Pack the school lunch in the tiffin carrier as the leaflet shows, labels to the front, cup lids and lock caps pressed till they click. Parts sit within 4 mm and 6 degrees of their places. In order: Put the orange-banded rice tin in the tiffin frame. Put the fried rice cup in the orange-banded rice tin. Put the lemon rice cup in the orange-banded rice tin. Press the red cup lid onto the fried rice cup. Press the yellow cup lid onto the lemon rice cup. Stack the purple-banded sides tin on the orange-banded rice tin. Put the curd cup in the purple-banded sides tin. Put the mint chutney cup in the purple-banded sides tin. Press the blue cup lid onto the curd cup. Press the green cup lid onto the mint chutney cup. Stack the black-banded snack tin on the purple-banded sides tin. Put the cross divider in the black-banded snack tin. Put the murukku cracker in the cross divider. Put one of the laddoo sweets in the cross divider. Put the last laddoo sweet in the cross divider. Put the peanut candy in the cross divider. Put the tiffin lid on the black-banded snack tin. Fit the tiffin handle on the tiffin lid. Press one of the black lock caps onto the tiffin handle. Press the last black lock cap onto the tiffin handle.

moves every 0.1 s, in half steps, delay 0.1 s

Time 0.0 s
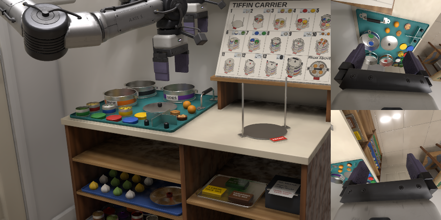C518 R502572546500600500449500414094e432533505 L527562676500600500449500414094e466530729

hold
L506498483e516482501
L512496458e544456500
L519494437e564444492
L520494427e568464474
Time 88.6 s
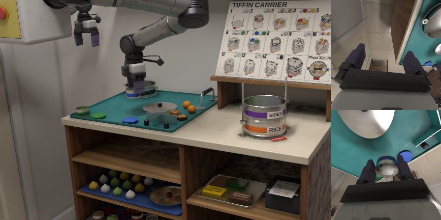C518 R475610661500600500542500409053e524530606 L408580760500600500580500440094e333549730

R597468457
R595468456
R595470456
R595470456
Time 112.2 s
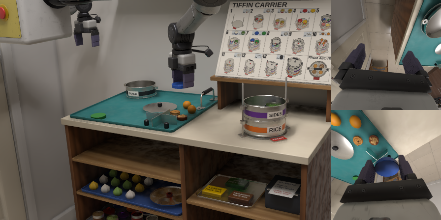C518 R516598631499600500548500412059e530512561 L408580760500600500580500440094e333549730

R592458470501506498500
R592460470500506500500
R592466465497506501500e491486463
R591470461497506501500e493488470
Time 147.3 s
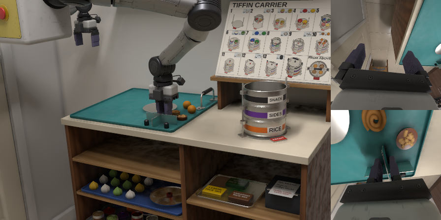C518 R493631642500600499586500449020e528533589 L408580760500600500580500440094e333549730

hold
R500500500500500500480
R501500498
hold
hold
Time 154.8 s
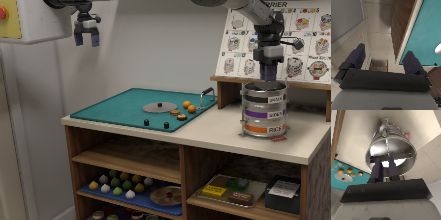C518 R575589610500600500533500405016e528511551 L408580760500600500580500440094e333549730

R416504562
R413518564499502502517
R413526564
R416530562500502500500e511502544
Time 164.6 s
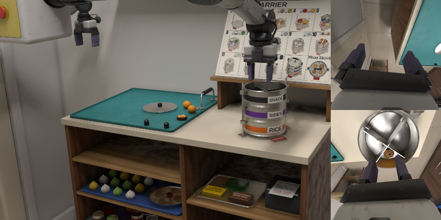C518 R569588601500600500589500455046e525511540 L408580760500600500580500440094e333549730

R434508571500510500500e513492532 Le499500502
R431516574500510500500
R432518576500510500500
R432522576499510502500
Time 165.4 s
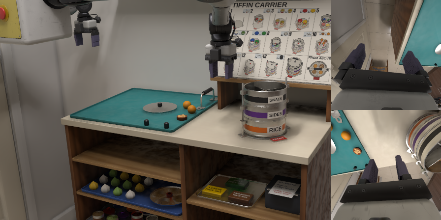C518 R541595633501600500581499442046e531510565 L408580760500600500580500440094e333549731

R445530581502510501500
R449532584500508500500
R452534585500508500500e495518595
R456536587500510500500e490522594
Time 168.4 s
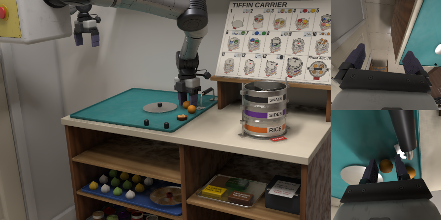C518 R516633678500600500570500429043e519536614 L408580760500600500580500440094e333548731

hold
R500500500500500500497
hold
R500500500500500500497
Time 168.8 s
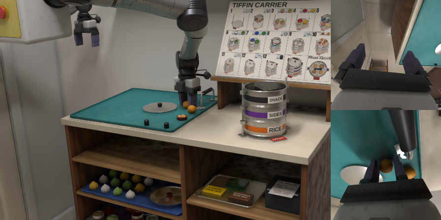C518 R516633678500600500570500429034e519536614 L408580760500600500580500440094e333548731

hold
R500500500500500500497
hold
R500500500500500500497
hold
R500500500500500500497
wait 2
R501472496
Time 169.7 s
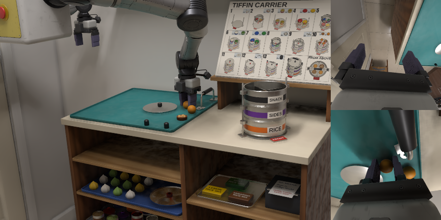C518 R516632678500600500570500429033e519536614 L408580760500600500580500440094e333548731

R505446491500502500500e520458484
R516436472500512500500
R523442451500524500500
R528450429500530500500
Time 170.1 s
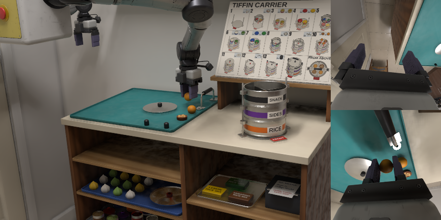C518 R520619670500600501561500421033e525526605 L408580760500600500580500440094e333548731

R533458420500532500500
R536460419497534501500e522464415
R537460420497536501500e517466419
R539460422500536500500e512472415
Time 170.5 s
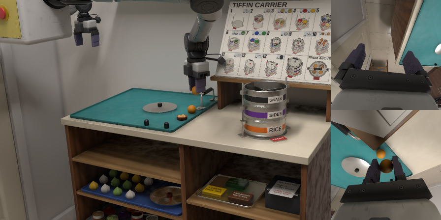C518 R527611654500600500541500409033e531518587 L408580760500600500580500440094e333549731

R541460421500534500500e507476411
R544460424499534502500e501476414
R548460427499534502500
R553460431500534500500
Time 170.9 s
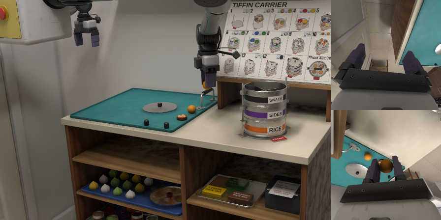C518 R537602637500600500516500401033e531513567 L408580760500600500580500440094e333549731

R556460432500536500500
R560462434498536499500
R563462439498534499500
R567460440500534500500
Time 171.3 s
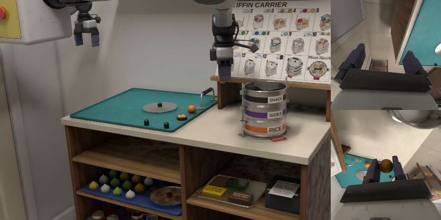C518 R550593623500600500489500401033e529511552 L408580760500600500580500440094e333549731

R568460441500534500500e489488456
R566462442500534500500e490490467
R560470448500532500500e490496473
R545494460500524500500e495500484
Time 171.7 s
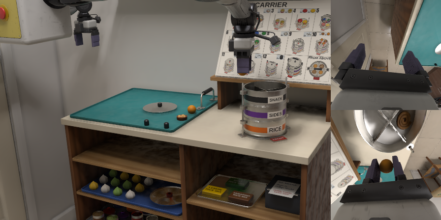C518 R566585609500600501461500408033e526510544 L408580760500600500580500440094e333548731

R530516474498516499500
R517530487498508499500
R506532496
R501524498
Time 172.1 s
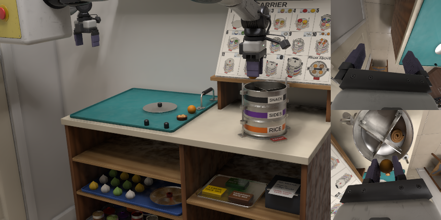C518 R569590607500600500457500410033e526511545 L408580760500600500580500440094e333549731

R500512500
hold
hold
hold
R501516498
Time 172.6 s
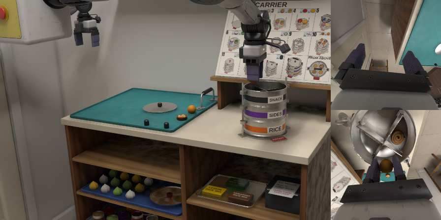C518 R569592607500600500457500410033e527511546 L408580760500600500580500440094e333548731

R501532498
R500534500
R499526502
R500518500
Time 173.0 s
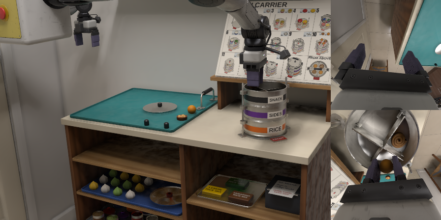C518 R569598606500600500457500410033e527513548 L408580760500600500580500440094e333549731

R500514500
hold
hold
hold
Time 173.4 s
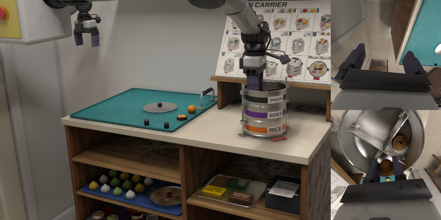C518 R569600606500600500457500410033e527514549 L408580760500600500580500440094e333549731

R500500500500500500507
hold
hold
hold
hold
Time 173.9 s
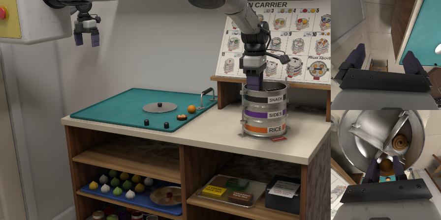C518 R569600606500600500457500410040e527514549 L408580760500600500580500440094e333549731

hold
R500484500
R497458501
R490444509
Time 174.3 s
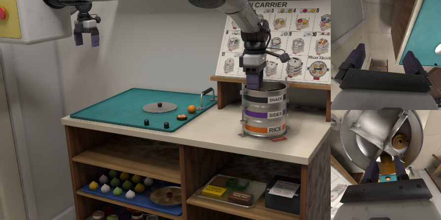C518 R568594607500600500457500410040e527513547 L408580760500600500580500440094e333548731

R480448523
R463470540e504486506
R447498558e508490526
R439520568500500500507e513498542
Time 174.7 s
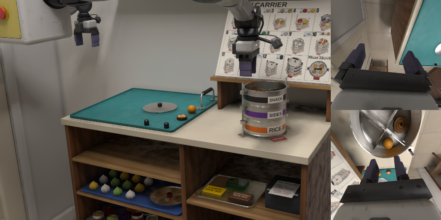C518 R561589615500600500457500410040e527510548 L408580760500600500580500440094e333549731

R433530573e514502551
R433532573
R433532573
R433534573
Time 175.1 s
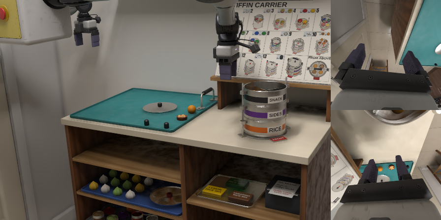C518 R544597633500600500457500410047e530511561 L408580760500600500580500440094e333549731

R434536571
R434538571e506512578
R437538569
R438538570
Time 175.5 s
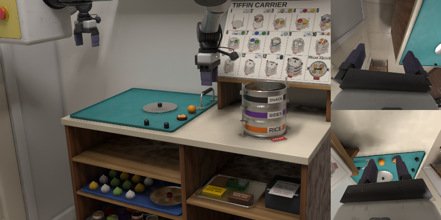C518 R530605648500600500457500410047e531515577 L408580760500600500580500440094e333549731

R437542569
R442550561
R454560548e485534569
R471560530
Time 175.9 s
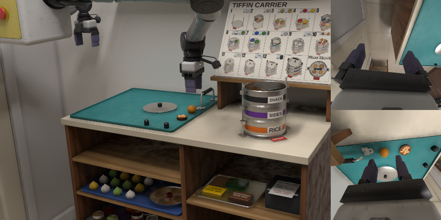C518 R518617661500600499457499410047e529522594 L408580760500600500580500440094e333549731

R487548515
R497532503
R502516501
R502506501
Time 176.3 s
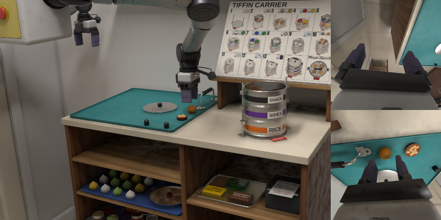C518 R517623662500600500457500410047e527527598 L408580760500600500580500440094e333549731

R500502500
hold
hold
hold
R501522498
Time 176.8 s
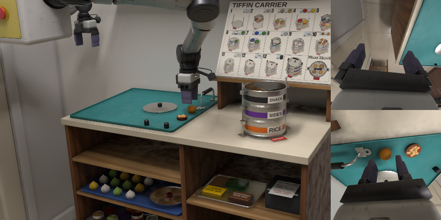C518 R517624662500600500457500410047e527527598 L408580760500600500580500440094e333549731

R501544498
R500544500
R500530500
R500514500
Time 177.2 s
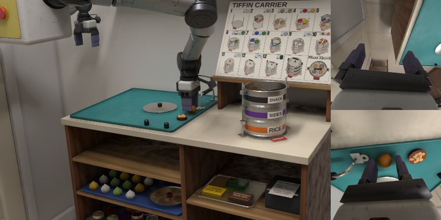C518 R517632661500600500457500410047e525533600 L408580760500600500580500440094e333549731

R500506500
hold
R500500500500500500497
hold
hold
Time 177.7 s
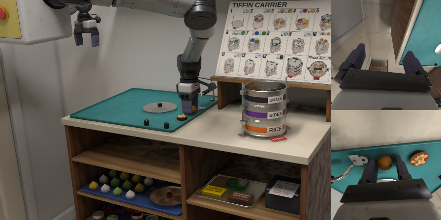C518 R517633661500600500457500410047e525533600 L408580760500600500580500440094e333549731

hold
R500498500500500500497
hold
R500500500500500500497
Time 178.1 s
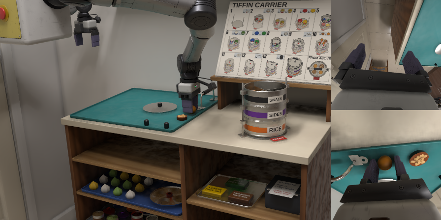C518 R518633661500600500457500410041e525533600 L408580760500600500580500440094e333549731

hold
R500500500500500500497
hold
R500500500500500500497
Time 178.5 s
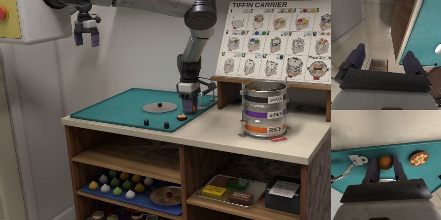C518 R518633661500600500457500410035e525533600 L408580760500600500580500440094e333549731

hold
R500500500500500500497
hold
R500500500500500500497
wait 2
R500472500e507474498
R501442498
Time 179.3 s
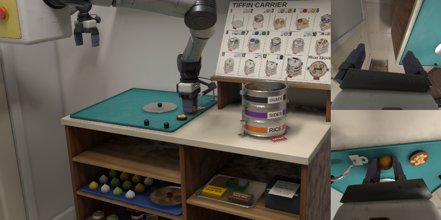C518 R517632661500600500457500410033e526531600 L408580760500600500580500440094e333549731

R510418491
R514408477
R522412459
R532424441e515448423
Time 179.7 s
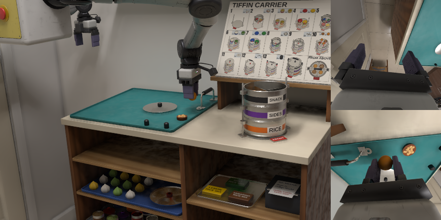C518 R520612656500600500457500410033e530520589 L408580760500600500580500440094e333549731

R541440427
R546454420
R547462417
R551462416500500500500
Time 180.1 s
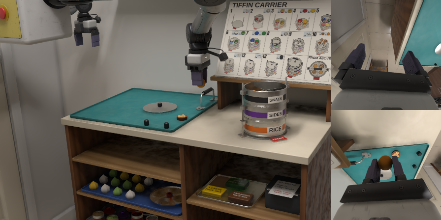C518 R530600639500600500457500410033e531513569 L408580760500600500580500440094e333548731

R555464419
R558464422
R563468426e484488429
R570468431
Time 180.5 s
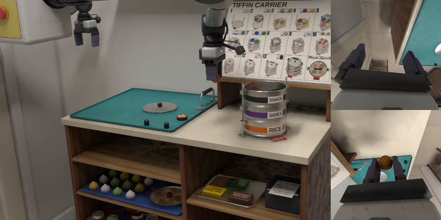C518 R541593624500600500457500410033e528510550 L408580760500600500580500440094e333548731

R577470435
R581474441
R587478449
R591480455
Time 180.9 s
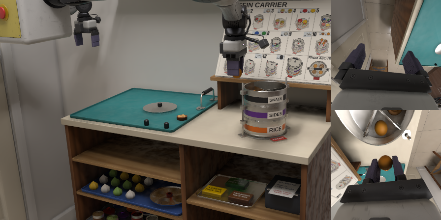C518 R561586609500600500457500410033e525510542 L408580760500600500580500440094e333548730

R594482460
R589486462
R572506469e511498525
R552526477e511500529
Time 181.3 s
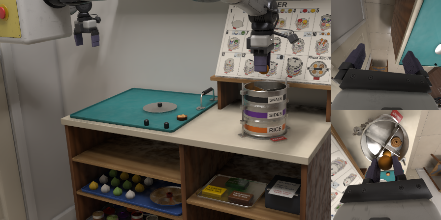C518 R580584601499600500457500410033e526510545 L408580760500600500580500440094e333548731

R527536490
R509536497
R502526501
R500512500
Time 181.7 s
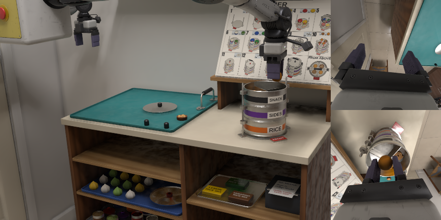C518 R583591599500600500457500410033e528512550 L408580760500600500580500440094e333548731

hold
hold
hold
R500516500
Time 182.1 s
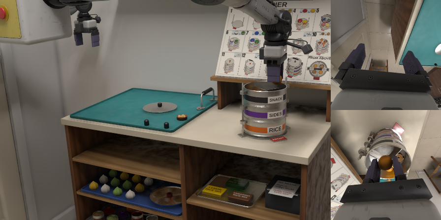C518 R583592599500600500457500410033e528512550 L408580760500600500580500440094e333548731

R502532501
R500534500
R500524500
R500518500
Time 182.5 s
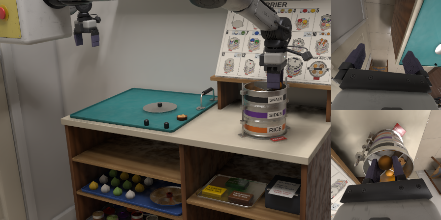C518 R583598599500600500457500410033e528514552 L408580760500600500580500440094e333548731

R500514500
hold
hold
hold
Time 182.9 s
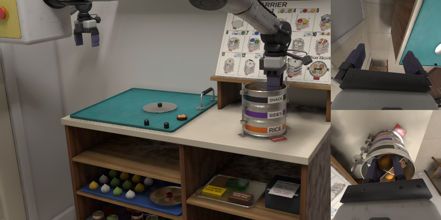C518 R583600599500600500457500410033e529515553 L408580760500600500580500440094e333548731

hold
R500500500500500500507
hold
hold
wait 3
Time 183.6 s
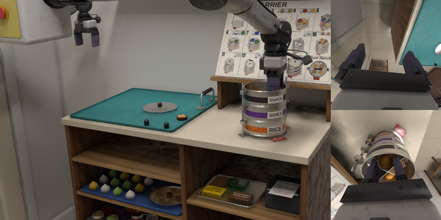C518 R583600599500600500457500410040e529515553 L408580760500600500580500440094e333548731

R500496500
R499472502
R495444503
R482434511500498500500
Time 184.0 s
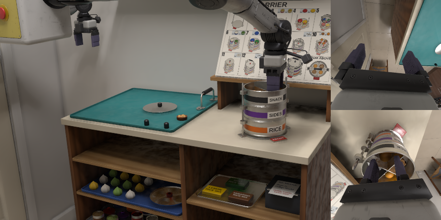C518 R583594600500600500457500410040e528513550 L408580760500600500580500440094e333548731

R461444521500496500505
R439472538500490500500e494486479
R421500547499486502500e499492491
R413518553499484502500e502496501
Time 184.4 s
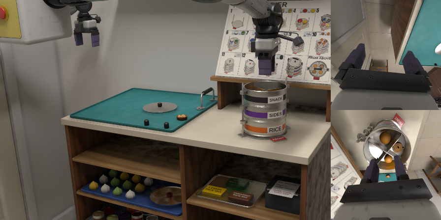C518 R573586606501600500462500408040e526510545 L408580760500600500580500440094e333548731

R411524552500484500513e503500509
R411528552500486500500
R411532550499486502500
R413532553501484503500
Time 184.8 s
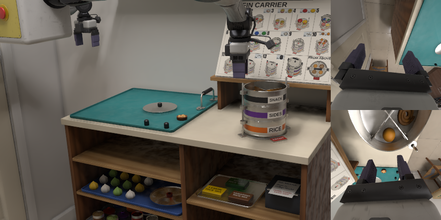C518 R551593618500600500474500403053e528510549 L408580760500600500580500440094e333548731

R413534553502484501500
R413536551500486500500e513508551
R414538549500488500500e513508563
R418540550500488500500e511510567
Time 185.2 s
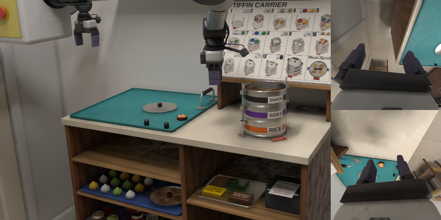C518 R534600628500600500484500401053e530512560 L408580760500600500580500440094e333549731

R416544550500486500500
R416544550502486501500
R418548549501486503500
R432558540499488502500
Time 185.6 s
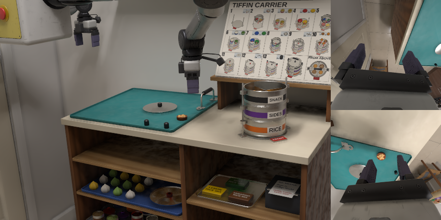C518 R515609639500600500494500400053e531518576 L408580760500600500580500440094e333549731

R449564532500492500500e493538565
R471556518e493528546
R490542505
R501526498
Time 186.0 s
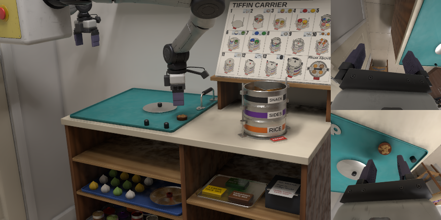C518 R506622645500600500499500400053e530525587 L408580760500600500580500440094e333549731

R501512498
R500504500
hold
hold
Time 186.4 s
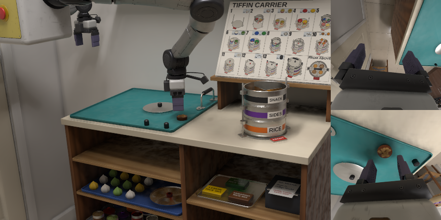C518 R506625645500600500499500400053e529526587 L408580760500600500580500440094e333549731

R500522500
R500542500
R499542502
R499532502
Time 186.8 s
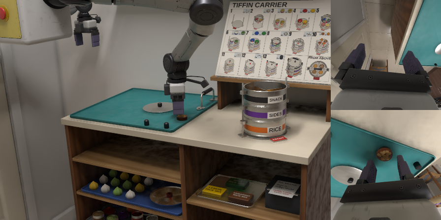C518 R506631645500600500499500400053e528530589 L408580760500600500580500440094e333549731

R500516500
hold
hold
R502500501500498500497
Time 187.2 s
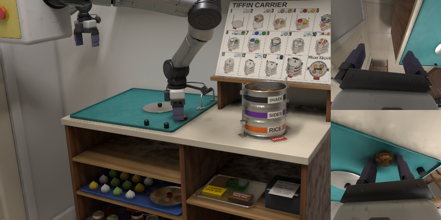C518 R506634645500600500499500400053e528532590 L408580760500600500580500440094e333549731

hold
R500500500500500500500
R500500500500500500497
hold
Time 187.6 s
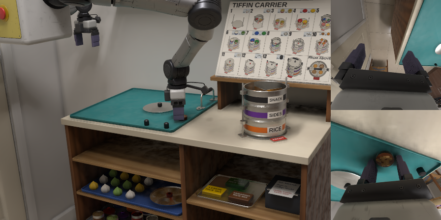C518 R506634645500600500500500400047e528532590 L408580760500600500580500440094e333549731

R500500500500500500497
hold
R500500500500500500497
hold
